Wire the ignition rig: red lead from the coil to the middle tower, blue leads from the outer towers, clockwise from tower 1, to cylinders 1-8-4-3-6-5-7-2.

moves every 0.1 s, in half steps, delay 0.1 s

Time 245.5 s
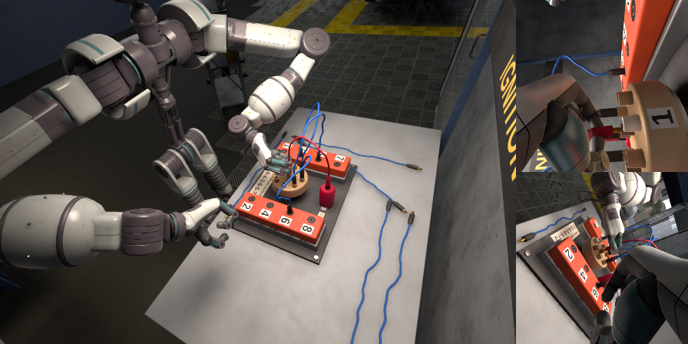C544 R461653348551586491540485591006t524539633i526577635m508554593e319577325 L509664419590540484507523597000t521455631i527428634m509444579e542604525

L501512504497500499500
L501514504
L502516503497500499500
L502516503
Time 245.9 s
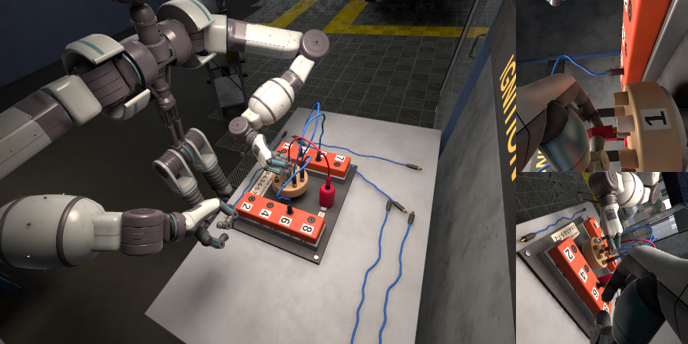C544 R461653348551586492540485590006t524539633i526577635m508554593e319577325 L509666420590540483507526596000t521455631i527427634m509444579e541605526

L501520504e494522516
L501522504e490530521
L501526504e490532521
L503524505e494522513
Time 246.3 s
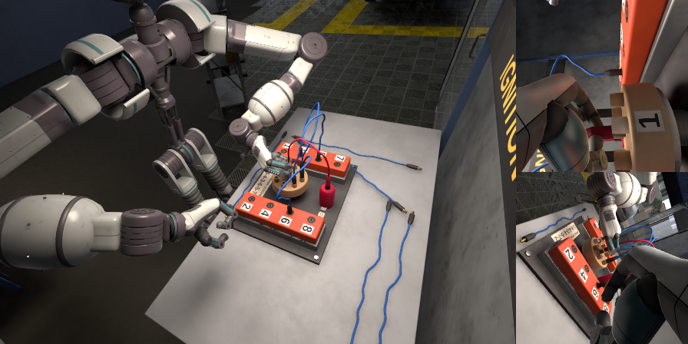C544 R460653348551586492540485590006t524539633i526577635m508554593e320576325 L509668419590540483506527596000t520453630i527426635m509444579e540609528

L503524508
hold
hold
Lt510478488i506529480
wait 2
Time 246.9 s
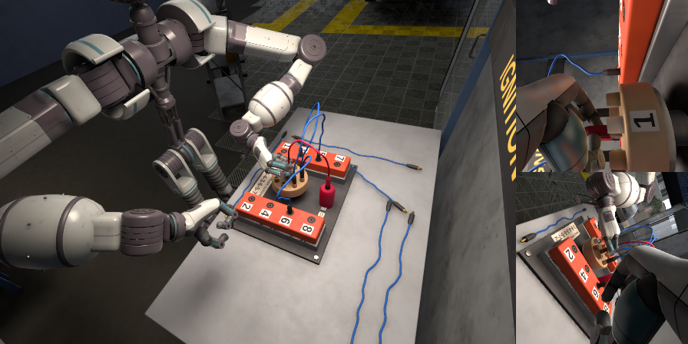C544 R460653348551586492540485590006t524539633i526577635m508554593e320577325 L509668420590541483506527596000t518451628i527426636m509443579e539611530

L501506504503502498500
L501496504
L501494504
Lt510477488i506530479
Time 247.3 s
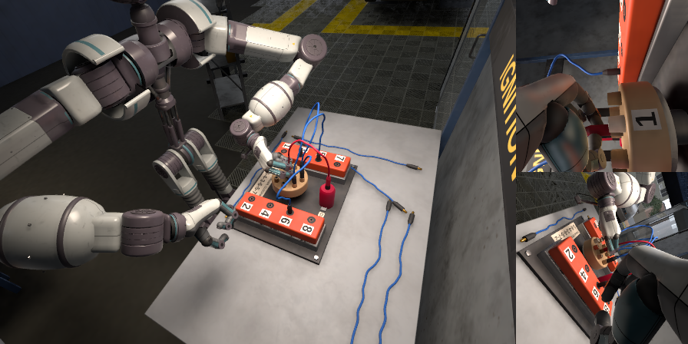C544 R461653347550586492540485590006t524539633i526577635m508554593e320577325 L509668420590541483506526596000t519451628i528426636m509443579e539611531

hold
hold
hold
L500500500
hold
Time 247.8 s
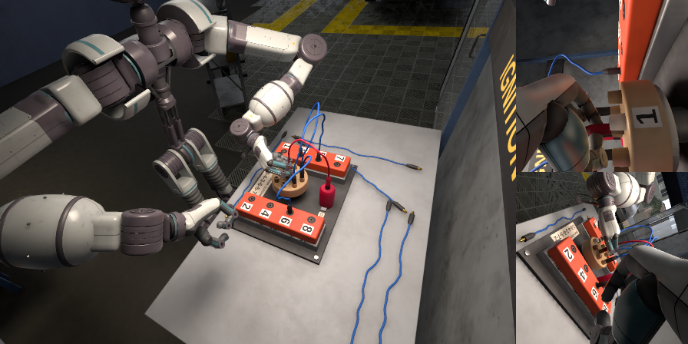C544 R461653347551586491540485591006t524539633i526577635m508554593e319577325 L510668420590540483507526596000t521451628i527427636m509444579e539611531

hold
hold
hold
L500500500
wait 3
Lt507478489i506528480
L497500502t506486496i504519488m500500502
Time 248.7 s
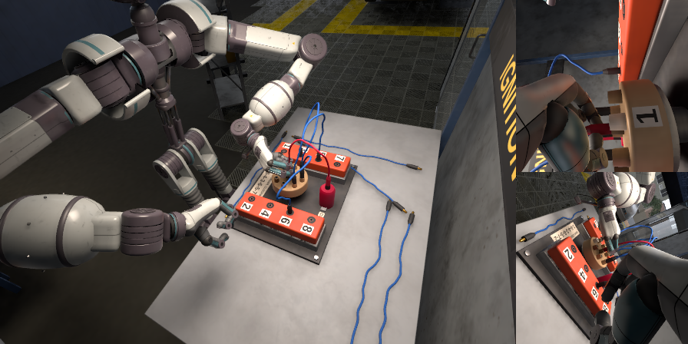C544 R461653348551586491540485591006t524539633i526577635m508554593e319577325 L510668420590540483507526596000t521451628i527427636m509444579e539610531

Lt504501503i501505496m500502508
Lt503509505i499496499
Lt504510505i500496499m500501512
L498502501t503509503i500497498m500500511
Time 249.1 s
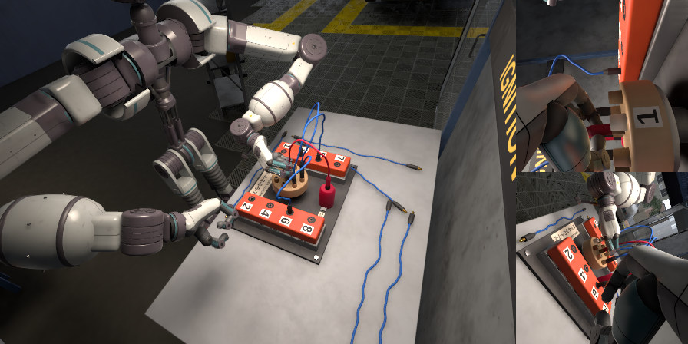C544 R461653348551586491540485591006t524539633i526577635m508554593e319577325 L510667420590540483507526596001t523456632i526424636m509446584e539610531

Lt501504501i500499498m500499510
Lt499500500m500499507
Lt499499500i500502499m499498507
L504504499
L503504501i501504499
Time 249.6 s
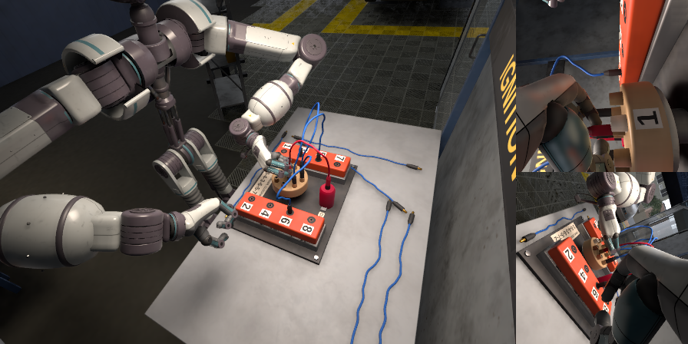C544 R461653348551586491540485591006t524539633i526577635m508554593e319577325 L509667420590540482507526596008t524461633i526420635m509447593e539611531

L494500502
L485494503i501505498
L473488503502502503500m500499502
L469484501504504507500i500504499m500500499e502492489
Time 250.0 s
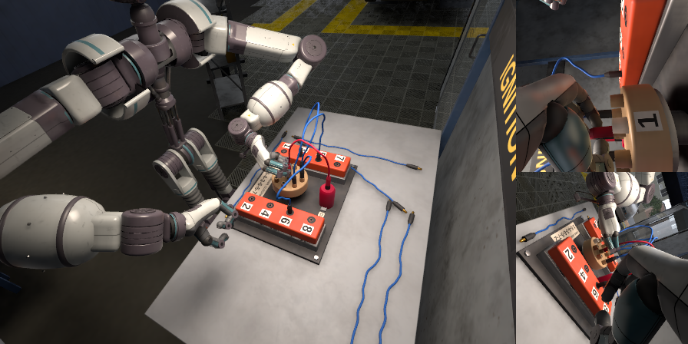C544 R461653348551586492540485590006t524539633i526577635m508554593e319577325 L507667420590540482507526596008t524461634i526421635m508445597e539612530

L468480495507510515500m500500498e508474495
L472478487511516521500i500501500m500501497e514458503
L478480481515518526500i500498501m500501497e517446511
L482480476517520530500m500501497e517436511
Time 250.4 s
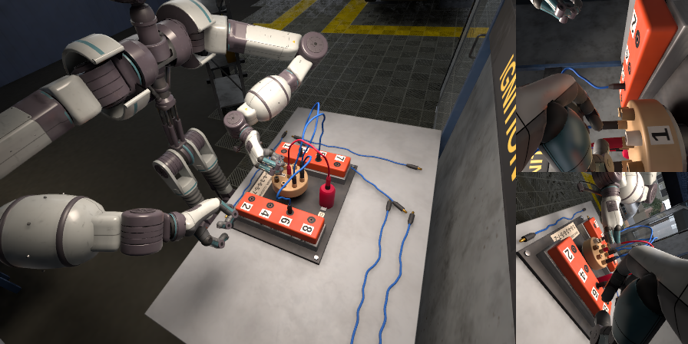C544 R461653348551586491540485591006t524539633i526577635m508554593e319577325 L500663419585549479512522597006t524461634i527425634m508445596e540607529

L481476474517520530500e515426509
L479480475520520530500e514424503
L479478475521520529500e513422498
L481480474521518529500e512422492
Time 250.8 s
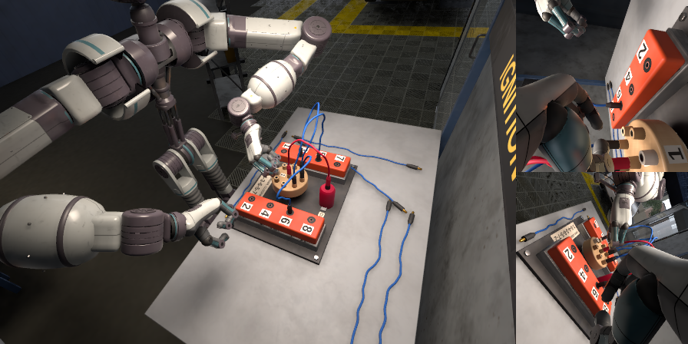C544 R461653348551586491540485591006t524539633i526577635m508554593e319576325 L496660414570567475522513597006t524461634i527423635m508446593e544593530

L483480473521518529500e510420486
L483478473521518529500e506416480
L480480473524516530500
L483478473523514528500
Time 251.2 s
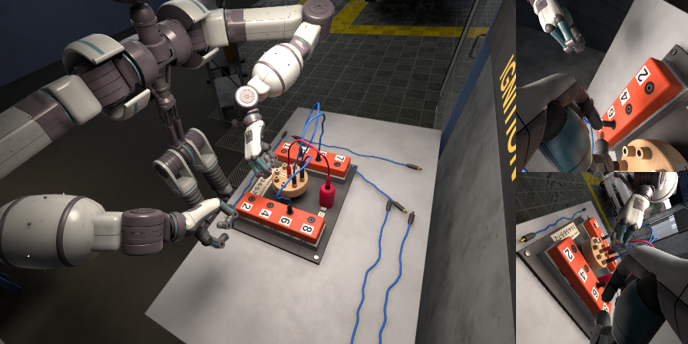C544 R461653348551586492540485591006t524539633i526577635m508554593e320577325 L491657409552583479533503594006t524461634i527423635m508446593e546577527

L487480480521514525500
L492482491520512523500
L501484504518510520500
L508486519515508516500
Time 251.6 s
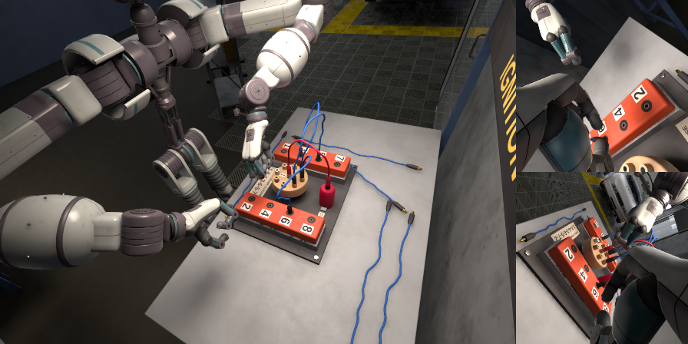C544 R461653347551586492540485591006t524539633i526577635m508554593e319577325 L487653406536593488542495591006t524461634i527423635m508446593e545562521

L516488535510506512500e493446533
L524488549507506510500
L532490565503504508500
L538492578501504504500
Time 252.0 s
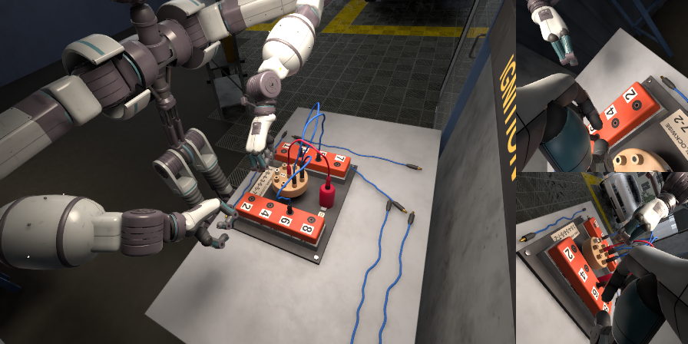C544 R461653347551586492540485591006t524539633i526577635m508554593e319577325 L489650412527596494547493588006t524461634i527423635m508446593e544551528

L544494590498502504500e480486620
L550494596497502502500e472486630
L550494599496502501500e463490634
L549496597496502501500e457496635
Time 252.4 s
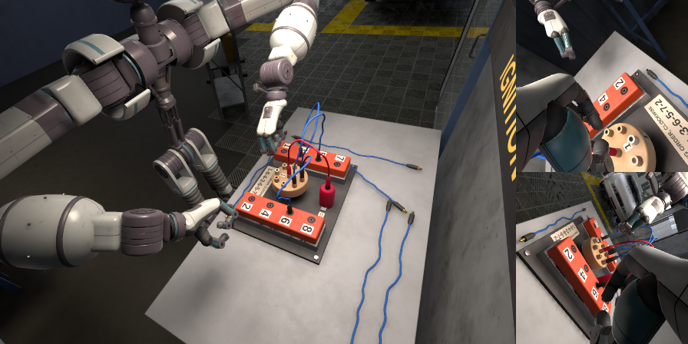C544 R461653348551586492540485591006t524539633i526577635m508554593e319577325 L498649430524597491549496587006t524461634i527423635m508446593e540548552

L549494597496502501500e447500632
L552496598497502502500e440510632
L553494599497500502500e432526630
L552494598497500502500e425542630
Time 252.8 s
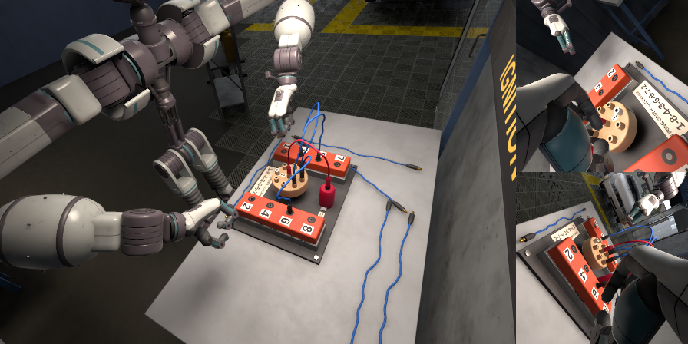C544 R461653348551586492540485591006t524539633i526577635m508554593e319577325 L508648450523596486551500586006t524461634i527423635m508446593e529549581

L549498597497502502500e420562623
L548496593497502502500e415576612
L545504588499502503500e423578591
L545506580501504504500e434562567
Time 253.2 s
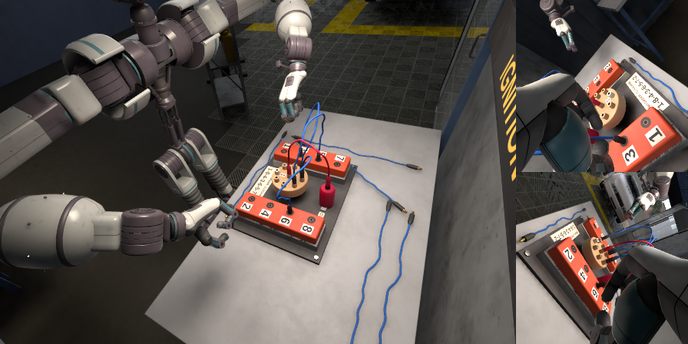C544 R461653348551586492540485591006t524539633i526577635m508554593e320577325 L518647469521596482552505586006t524461634i527423635m508446593e512561607

L540518569505504508500e456540543
L537524557508506512500
L532532541511508514500
L527542530515508519500
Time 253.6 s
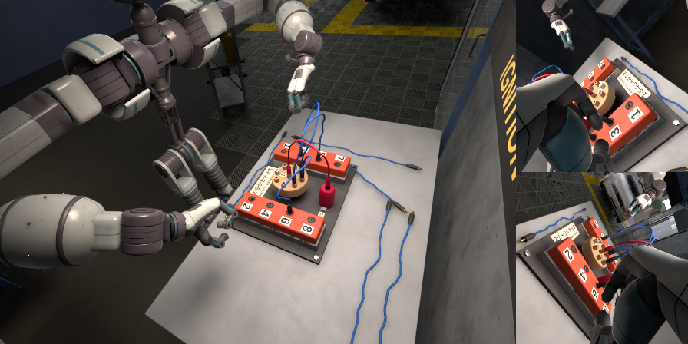C544 R461653348551586491540485591006t524539633i526577635m508554593e319577325 L526649484516597482554507584006t524461634i527423635m508446593e501571617

L521552517519510521500
L516558506521512522500
L512564497524512525500
L511568491526512526500
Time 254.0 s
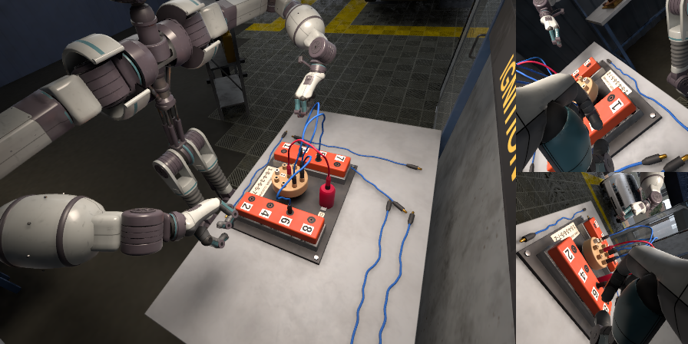C544 R461653348551586491540485591006t524539633i526577635m508554593e319577325 L529659489500600493559506580006t524461634i527423635m508446593e509570610

L508570487526512526500
L508570487525512524500
L508572487527512523500
L508572490526512521500e555540405
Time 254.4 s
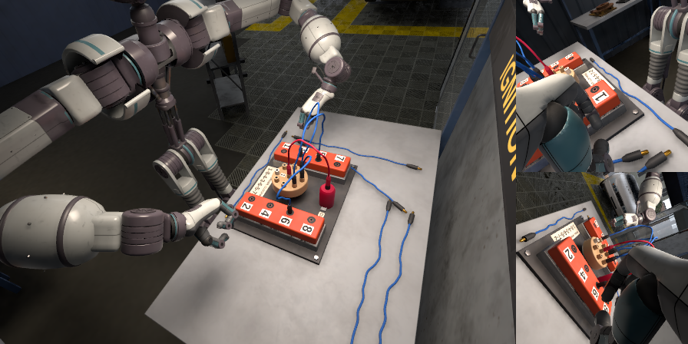C544 R461653348551586491540486590006t524539633i526577635m508554593e320577325 L531674488481598511565504576006t524461634i527423635m508446593e525571591

L506572491525512520500e543552415
L505570492521508517500
L503562493515506512500
L502548496510504505500
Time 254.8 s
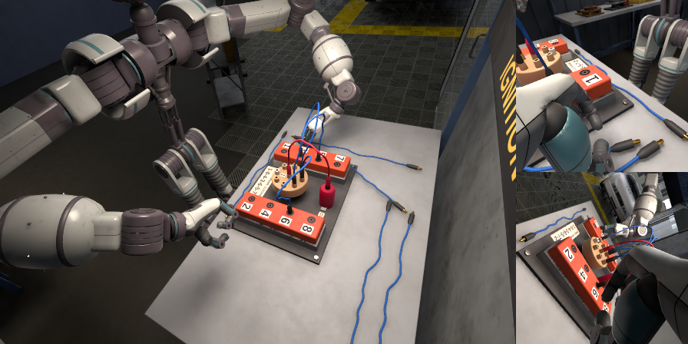C544 R461653348551586491540486591006t524539633i526577635m508554593e320576325 L531688487468590530571502571006t524461634i527423635m508446593e535581573

L500526500
hold
L498500501
hold
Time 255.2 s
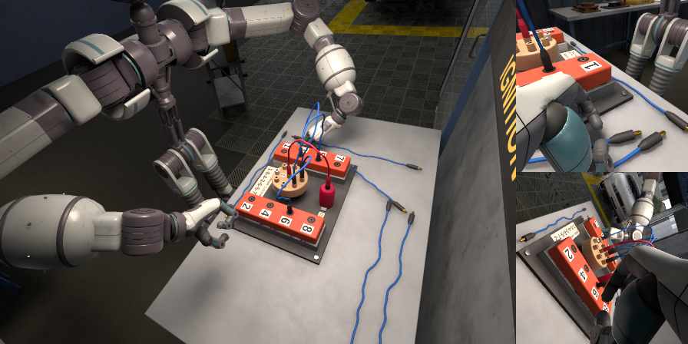C544 R461653348551586491540485591006t524539633i526577635m508554593e320576325 L532695487467588534572500570006t524461634i527423635m508446593e537585567

L498502501
L490506511
L480512520e495498515
L474518526500502500500
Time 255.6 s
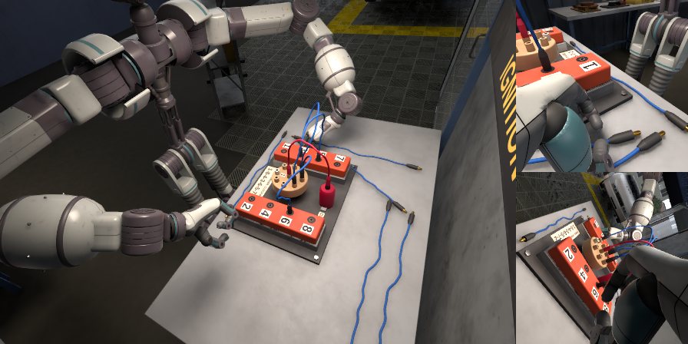C544 R461653347551586492540485590006t524539633i526577635m508554593e319576325 L531695487467588534572500569006t524461634i527423635m508446593e536585568

L473518525
L483520518
L492524510
L498522501
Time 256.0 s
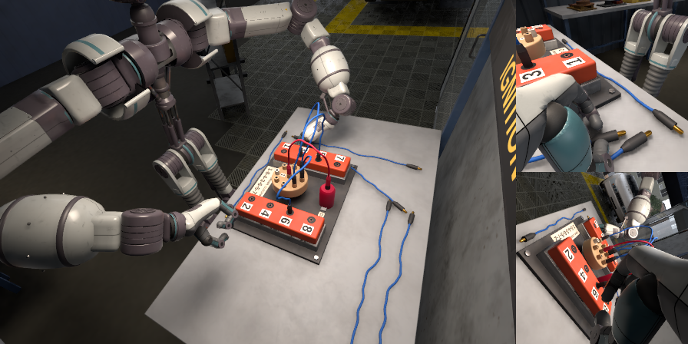C544 R461653348551586491540485591006t524539633i526577635m508554593e319577325 L526699492467588535573500569006t524461634i527423635m508446593e535586572

L499516498
L500510500
hold
Lt498499500
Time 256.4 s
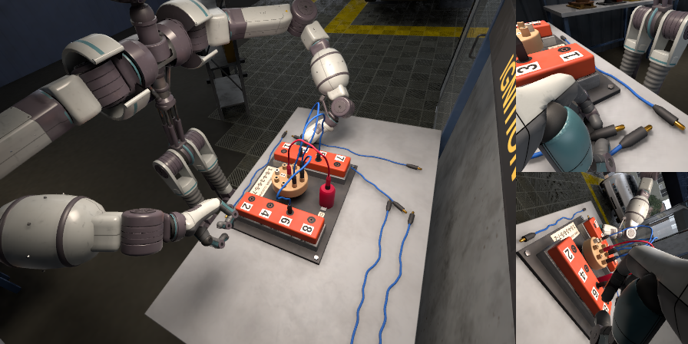C544 R461653348551586492540485591006t524539633i526577635m508554593e320576325 L526702492468588535573500569007t526462633i527423635m508446593e535587571

Lt497499500i499500500
Lt498497500i500502500
Lt498500500i500504500
hold
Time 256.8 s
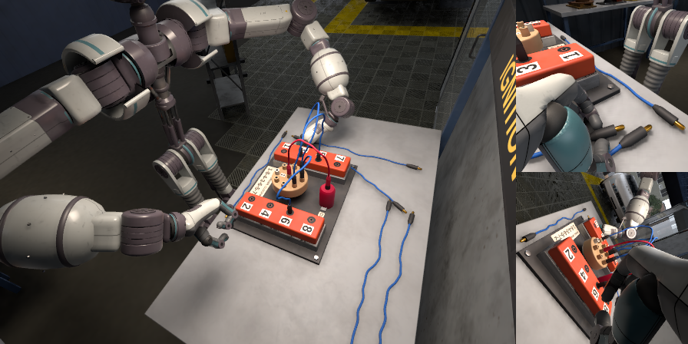C544 R461653348551586492540485591006t524539633i526577635m508554593e320577325 L526702492468588535573499569007t526462633i526423635m508446593e535587571

Li500504500
Li500504501
Li500504501
Lt499493499i501505498
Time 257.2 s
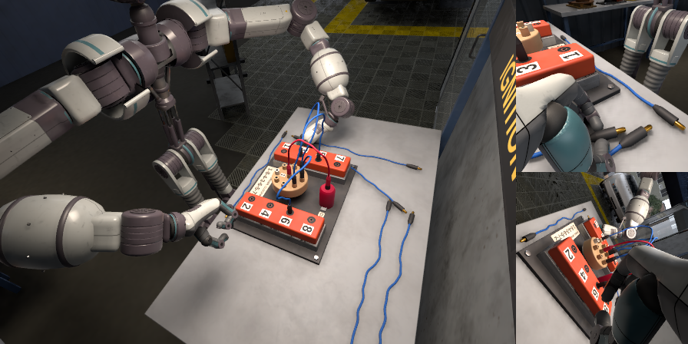C544 R461653348551586492540485591006t524539633i526577635m508554593e320577325 L526702492468588535573499569005t526462633i527427635m508446593e535587571

Lt501481492i503515491m500500497
Lt503470485i506524483m501501496
Lt503469483i506526482
Lm500500496
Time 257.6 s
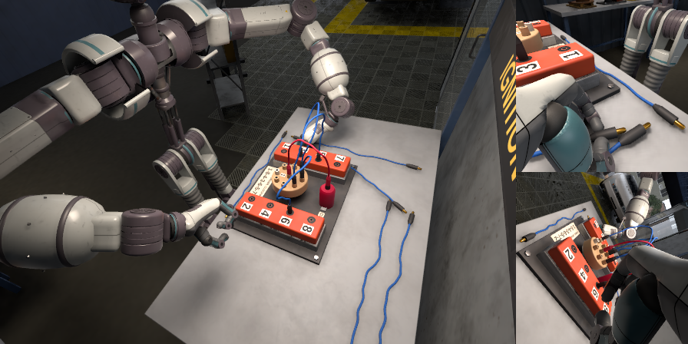C544 R461653348551586491540485591006t524539633i526577635m508554593e320577325 L526702493468588535572499569000t526459632i527430634m508446590e535587571

Lm500500496
Li506526482m500500496
Lt503470483m500500496
hold
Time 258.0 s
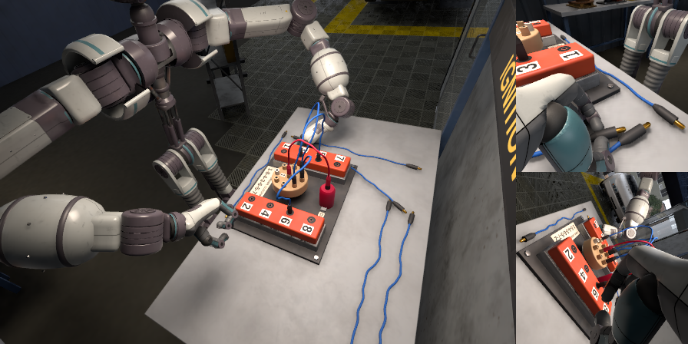C544 R461653348551586491540485591006t524539633i526577635m508554593e320577325 L526702493468588535573499569000t526458632i527430634m509447586e535587571

L497502499i506527482m500500496
L497488499
L499470498497502499500t503470482i506527481m500499497e498480511
L506444494491504494500e494466523
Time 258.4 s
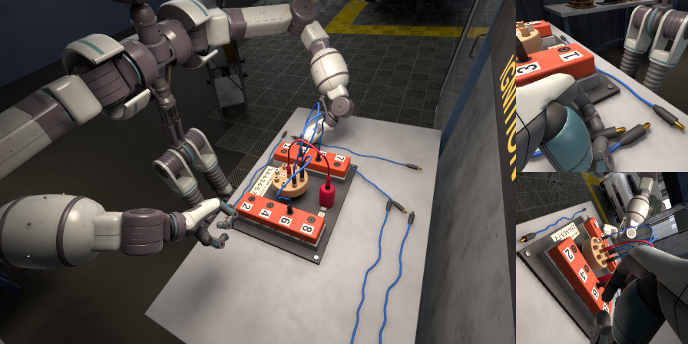C544 R461653348551586492540485590006t524539633i526577635m508554593e319577325 L526701492468588535573499569000t526458633i527430635m509447581e535587571

L513420487485508488500t503473484i505525483m500499498e488456534
L518404484480512484500t502476487i504522486m500499497e482454542
L522396479475516480500t502480490i504519489m500499497e479454545
L527396475473516480500t502483492i503516492e478460543
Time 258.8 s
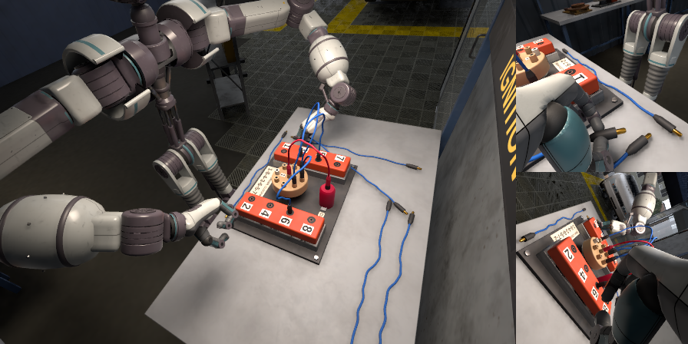C544 R461653348551586491540485591006t524539633i526577635m508554593e319577325 L528686490477593527576500565000t525458633i528430635m509445579e533578578

L530400473470516479500t503480490i503518490m500499499e479466537
L533404469471518481500t504477487i505521487m500499501e482472531
L536404467472518482500t504474485i505523484e486476523
L541408464470518484500t505471483i506526482e491478515
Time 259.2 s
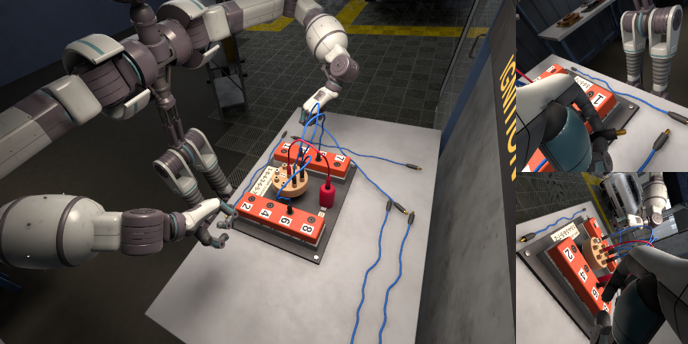C544 R461653348551586492540485591006t524539633i526577635m508554593e319577325 L535665483494599509584500555001t524458633i527430635m509444577e528571587

L544412462470518484500t505469481i506528480e494482509
L548414460471518485500i506528480e498484501
L549418458470518486500e501486494
L552424455471518488500e507488488
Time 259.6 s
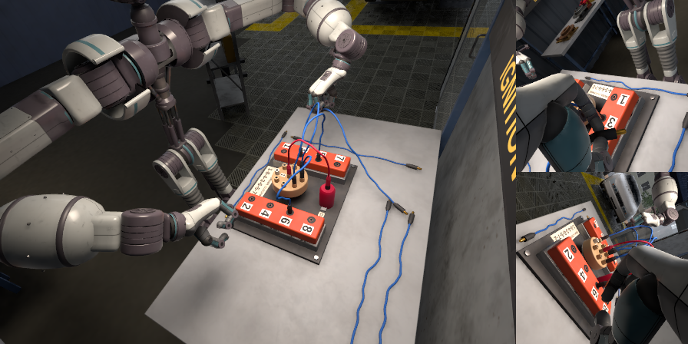C544 R461653348551586491540485591006t524539633i526577635m508554593e319577325 L545646475506599487590500543001t524458633i528430635m509444578e526567589

L558422450471518488500e511490481
L561428446472518490500e518492469
L562430445470518491500e520494465
L566432443470518491500e524496456
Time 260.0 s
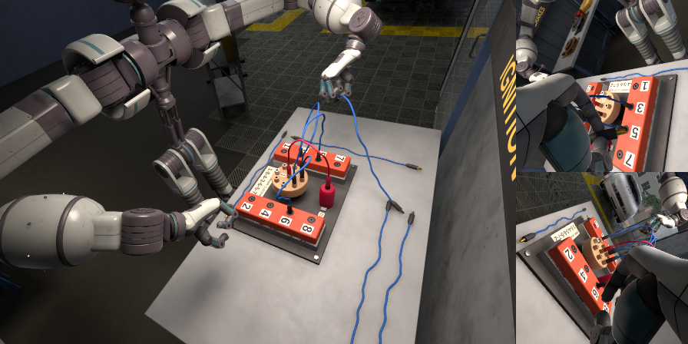C544 R461653348551586491540485591006t524539633i526577635m508554593e319577325 L557629464511593466595501531001t524458633i528430635m509444578e529564585

L567436442471518492500e525498450
L564438444474514493500e523498451
L557446451477510494500e519500456
L548450460480502494500e514498470
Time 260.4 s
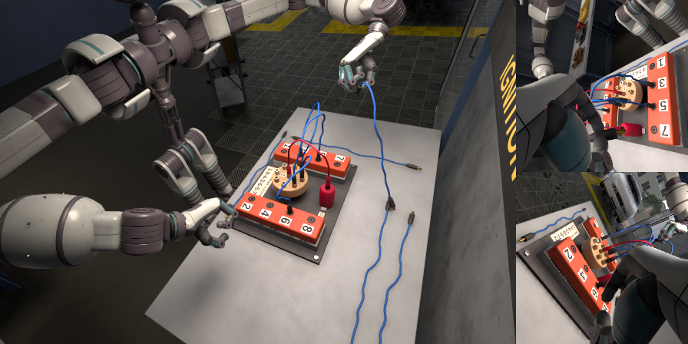C544 R461653348551586491540485591006t524539633i526577635m508554593e319577325 L570615451509584446598501518001t524458634i528430635m509444578e534564575

L538448466483494496500e506494484
L525458476489486498500e501494497
L516460485491480497500e493492514
L506464494494472499500e485486531
